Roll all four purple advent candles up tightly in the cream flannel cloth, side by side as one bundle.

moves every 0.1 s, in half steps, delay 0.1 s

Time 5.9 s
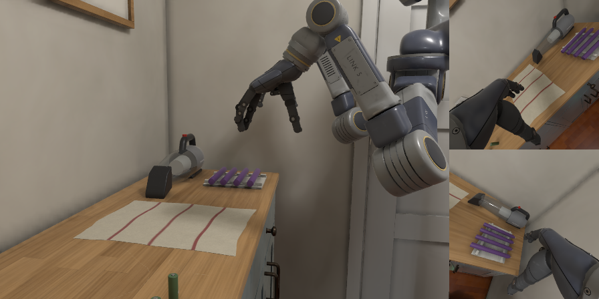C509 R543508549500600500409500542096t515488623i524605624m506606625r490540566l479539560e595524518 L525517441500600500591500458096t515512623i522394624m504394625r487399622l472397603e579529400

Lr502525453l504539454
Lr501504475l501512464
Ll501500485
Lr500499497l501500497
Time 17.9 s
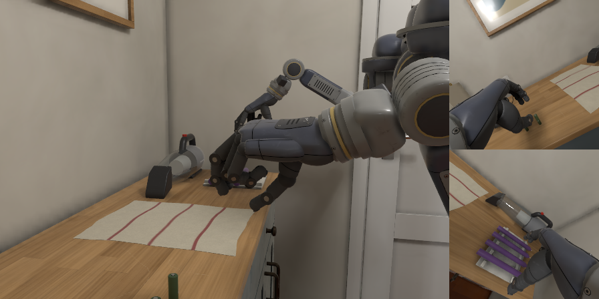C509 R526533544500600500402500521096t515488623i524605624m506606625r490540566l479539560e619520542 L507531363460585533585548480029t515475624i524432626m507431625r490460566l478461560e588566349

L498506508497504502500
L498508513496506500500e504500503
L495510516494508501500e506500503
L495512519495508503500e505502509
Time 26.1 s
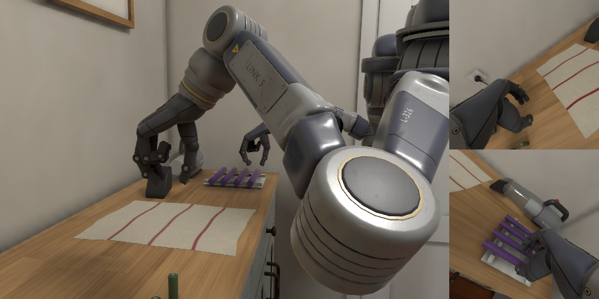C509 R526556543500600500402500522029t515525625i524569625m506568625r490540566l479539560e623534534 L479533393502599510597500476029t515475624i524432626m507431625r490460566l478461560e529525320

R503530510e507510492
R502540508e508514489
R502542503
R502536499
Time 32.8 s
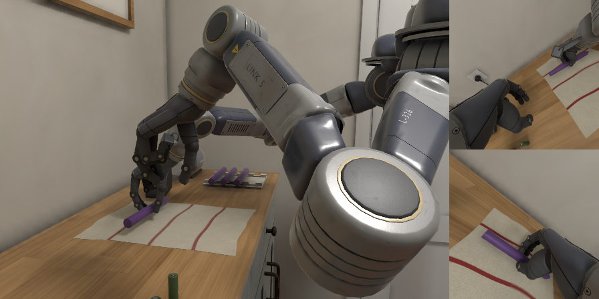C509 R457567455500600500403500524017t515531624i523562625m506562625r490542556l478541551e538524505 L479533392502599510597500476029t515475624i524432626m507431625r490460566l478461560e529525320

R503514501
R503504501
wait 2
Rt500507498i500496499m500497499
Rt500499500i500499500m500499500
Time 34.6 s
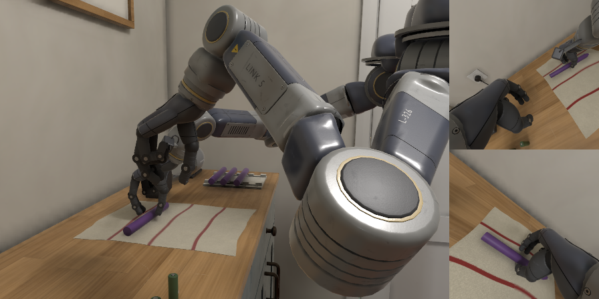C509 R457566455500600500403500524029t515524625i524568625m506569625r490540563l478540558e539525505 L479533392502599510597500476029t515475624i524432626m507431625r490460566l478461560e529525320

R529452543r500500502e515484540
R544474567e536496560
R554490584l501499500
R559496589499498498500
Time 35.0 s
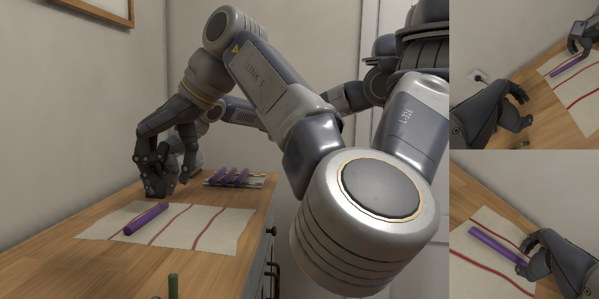C509 R464558466499600500403499524029t515524625i524568625m506569625r490540565l478540559e543522514 L479533392502599511597500476029t515475624i524432626m507431625r490460566l478461560e529525320

R558496587
R557496585e571514557
R555496586e575510552
R558496587e578510546
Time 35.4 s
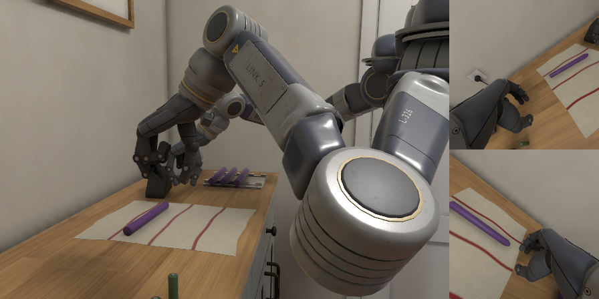C509 R476557485500600500403500523029t515524625i524568625m506569625r490540566l479539559e558526527 L479533392502599511597500476029t515475624i524432626m507431625r490460566l478461560e529525320

R558494587e580510540
R555494586500498500500e580510533
R555496586e581508526
R557496585e582506521
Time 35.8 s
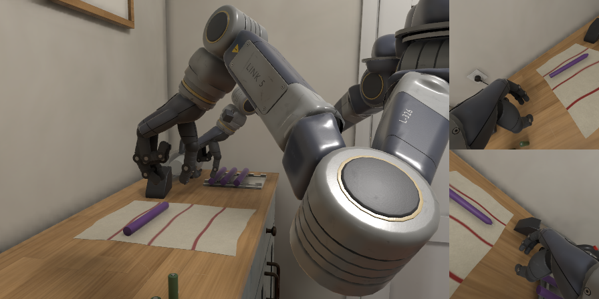C509 R488556504499600500403500523029t515524625i524568625m506569625r490540566l479539559e576529536 L479532392502599510597500476029t515475624i524432626m507431625r490460566l478461560e529525320

R557496585e579504515
R555494586
R554494584
R555496582
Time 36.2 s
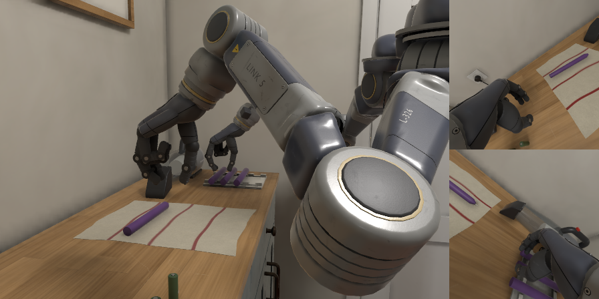C509 R498555521500600499403500523029t515524625i524568625m506569625r490540566l479539559e595530540 L479533392502599510597500476029t515475624i524432626m507431625r490460566l478461560e529525320

R553496578e560494501
R546496570502498499500
R538498561
R533500550
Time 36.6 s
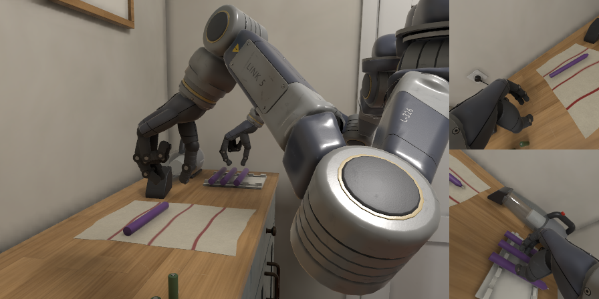C509 R510555540500600500402500522029t515524625i524568625m506569625r490540566l479539559e608530540 L479532393502599510597500476029t515475624i524432626m507431625r490460566l478461560e529525320

R526504538
R518510524
R512510514
R507506505
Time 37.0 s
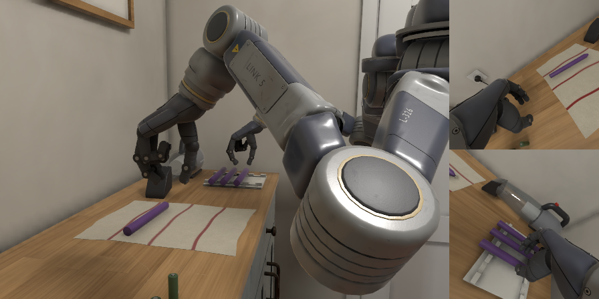C509 R515556547500600500402500522029t515524625i524568625m506569625r490540566l479539559e614531538 L479532393502599510597500476029t515475624i524432626m507431625r490460566l478461560e529525320

hold
hold
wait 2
R501498497
R500498496
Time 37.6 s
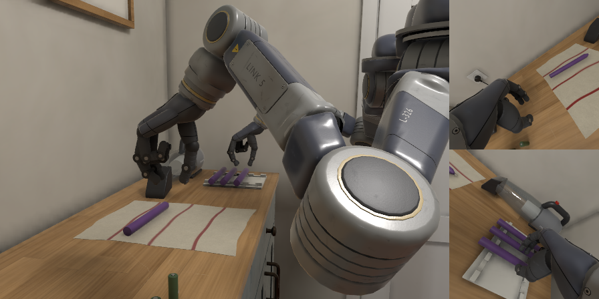C509 R516557548500600500402500522029t515524625i524568625m506569625r490540566l479539559e614532538 L479532393502599510597500476029t515475624i524432626m507431625r490460566l478461560e529525320

hold
hold
hold
R501514497
R501528497
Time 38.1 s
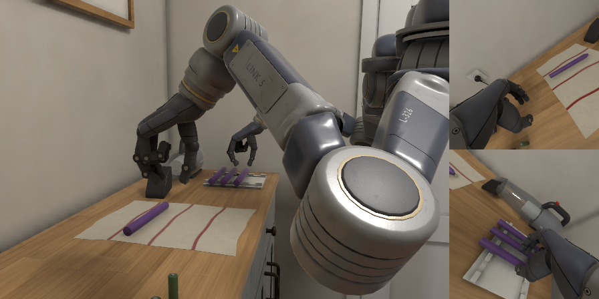C509 R515557547500600500402500522029t515524625i524568625m506569625r490540566l479539559e614532538 L479532393502599510597500476029t515475624i524432626m507431625r490460566l478461560e529525320

R501536497
R501536497e504514491
R500532496e503510494
R501522497
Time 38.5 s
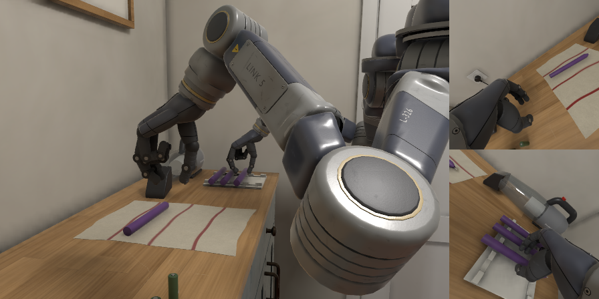C509 R515564547500600500402500522029t515524625i524568625m506569625r490540566l479539559e615535535 L479532393502599510597500476029t515475624i524432626m507431625r490460566l478461560e529525320

R503514496
hold
Rm501504502
hold
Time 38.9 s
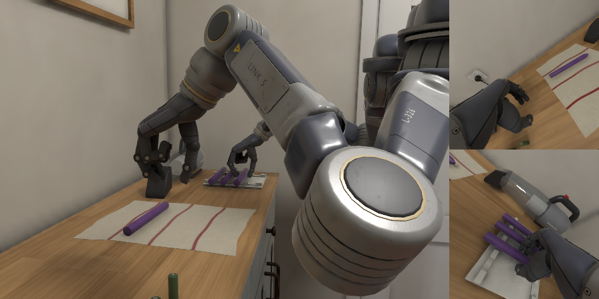C509 R515566546499600501402499522028t515524625i524568625m506566624r490540566l479539559e616537534 L480532392502599510597500476029t515475624i524432626m507431625r490460566l478461560e528525320

Rt500504500i500497500m501501502
Rt500506500i500495500m500498502
Rt500506500m500497501
Rt500505500i500495500m500497501
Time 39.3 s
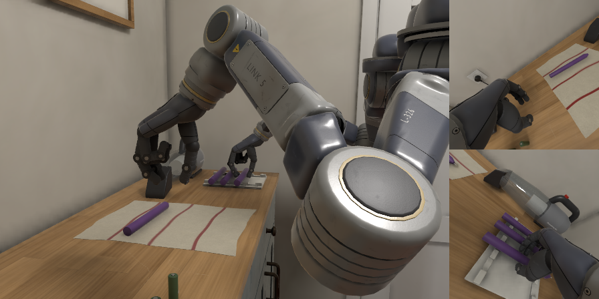C509 R515566547499600501402499522025t515526625i524567625m506564624r490540566l479539559e616537534 L479532392502599510597500476029t515475624i524432626m507431625r490460566l478461560e528525320

Rt500500499i500495500m500502500
Ri500495500
Rt500503499i500499500m500501500
Rt501509499i499498499m500498500
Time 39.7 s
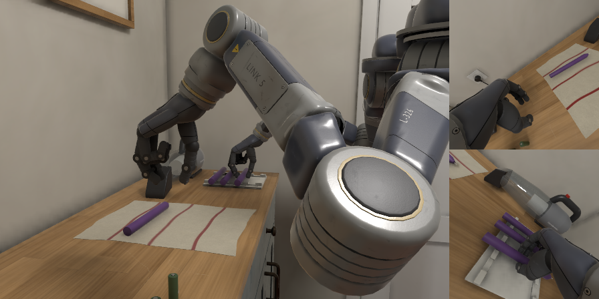C509 R515567547499600501402499522019t515528624i524561626m506561624r490540566l479539559e616537534 L479532392502599510597500476029t515475624i524432626m507431625r490460566l478461560e528525320

Rt501514497i499495498m500496499r500501498l500500498
Rt502517495i499493497m500494498r500500497l501500497
hold
Rt501515496m500493498r500500497l501501497
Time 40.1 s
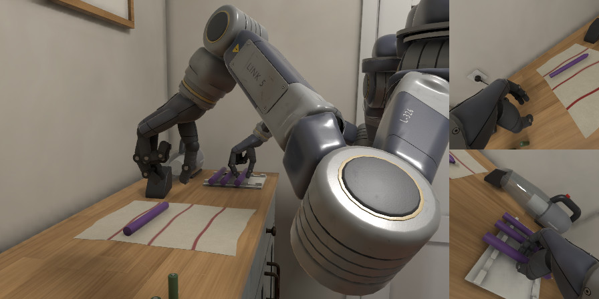C509 R515567547499600500402499522016t515530624i524561625m506561625r490540564l479539558e616537534 L479532392502599510597500476029t515475624i524432626m507431625r490460566l478461560e528525320

Rr500500497
Rl500500498
R502500499r500500497l500500498
R502486499
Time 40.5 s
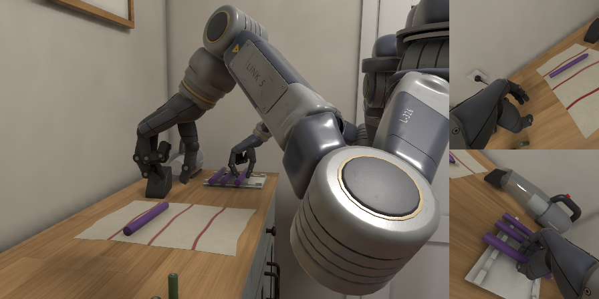C509 R515567547500600500402500522016t515530624i524561625m507561625r490540561l479540555e616537534 L479532392502599510597500476029t515475624i524432626m507431625r490460566l478461560e528525320

R501466497r500501497l500501498
R498444492
R493432483
R478450457m499493497r499501499l500501499e468472520
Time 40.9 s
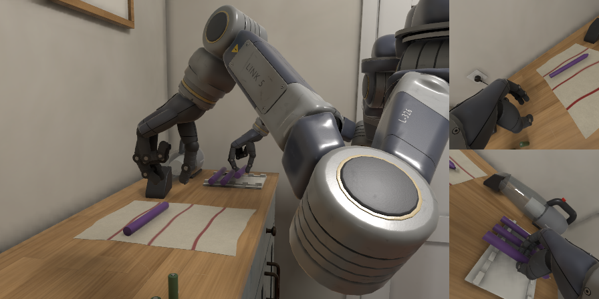C509 R515562546500600500402500522016t515530624i524561625m507561625r490540558l479540553e614534537 L479533393502599510597500476029t515475624i524432626m507431625r490460566l478461560e529525320

R463476425e455484514
R455494411e443494509
R452500410t502515496r500501499l500501499e437498505
R454502409498502501500e430498502
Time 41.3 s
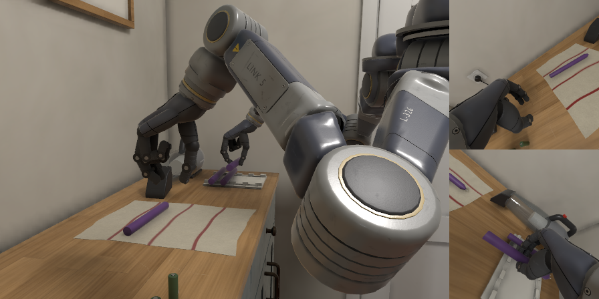C509 R507554532500600500402500522016t515530624i524561625m506561625r490541557l478541552e605530540 L479532393502599510597500476029t515475624i524432626m507431625r490460566l478461560e529525320

R455500411
R455500411
R455500411
R454502409e414490481
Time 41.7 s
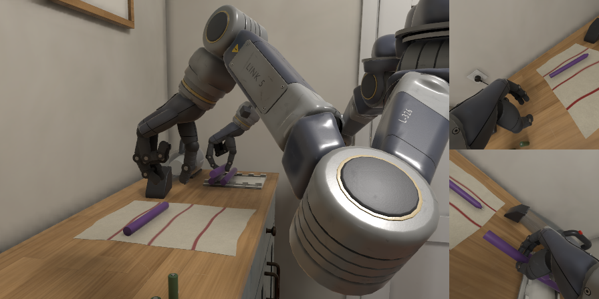C509 R497554513500600499403500523016t515530625i524561625m506561625r490542556l478542551e589530539 L479532393502599510597500476029t515475624i524432626m507431625r490460566l478461560e529525320

R454500409e415486479
R455500411500502500500e413488471
R455502411e415492463
R455500411e415488454
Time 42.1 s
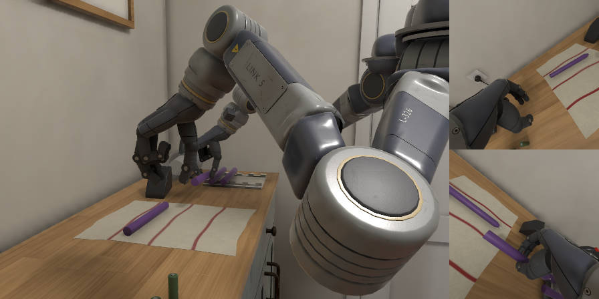C509 R487555496500600500403500523016t515530625i524561625m506561625r490542556l478542551e571528535 L479532392502599510597500476029t515475624i524432626m507431625r490460566l478461560e529525320

R456500412e423488451
R456502412e426488445
R460504415e433490441
R468512422501502502500e447496445
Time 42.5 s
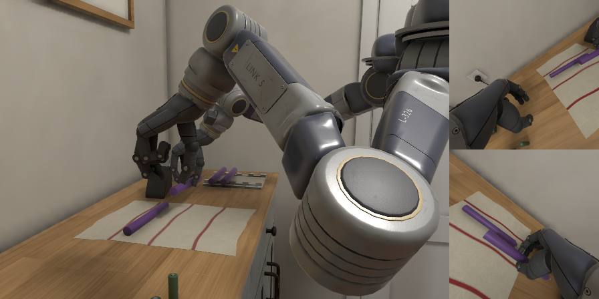C509 R476556474501600500403501523016t515530625i524561625m506561625r490542556l478542551e553525524 L479532392502599510597500476029t515475624i524432626m507431625r490460566l478461560e529525320

R478518432t500515496r500501500e458498450
R486520442e470502459
R492518452e478504464
R496516463e484504472
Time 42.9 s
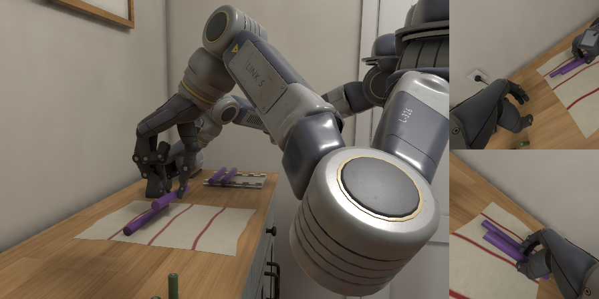C509 R469559458500600500403500524016t515530625i524561625m506561625r490543556l478542551e543524513 L479533392502599510597500476029t515475624i524432626m507431625r490460566l478461560e529525320

R495512475
R499506487
hold
R503498501
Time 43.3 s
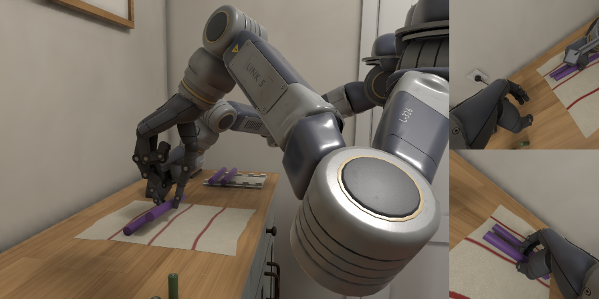C509 R468562452500600500403500524016t515530625i524561625m506561625r490543556l478542551e541525508 L479533392502599510597500476029t515475624i524432626m507431625r490460566l478461560e529525320

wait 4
R502498503
Rm500492496
hold
hold
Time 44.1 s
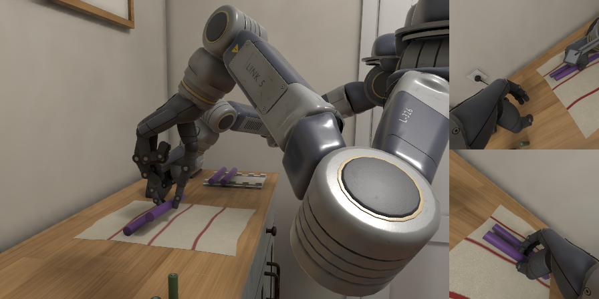C509 R468562452500600500403500524016t515530625i524561625m506561625r490543556l478542551e541525508 L479533392502599510597500476029t515475624i524432626m507431625r490460566l478461560e529525320

R503516501
R503532501
R504534503
R504526503
